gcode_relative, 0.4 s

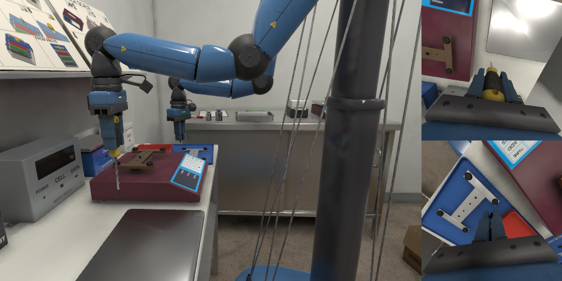R 413 -315 110, 0 0 -100, 72 70 0, 8. L 592 98 205, 0 0 -100, 24 97 0, 32. Base. Camera 463 740 363, -16 -96 -25, -99 17 -1

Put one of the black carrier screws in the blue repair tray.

T1 G91 G1 X-26.0 Y-32.5 Z-14.7 A-0.1 B0.1 C-24.6 S0.0
T2 G91 G1 X0.0 Y0.0 Z0.0 A0.0 B0.0 C0.0 S0.0
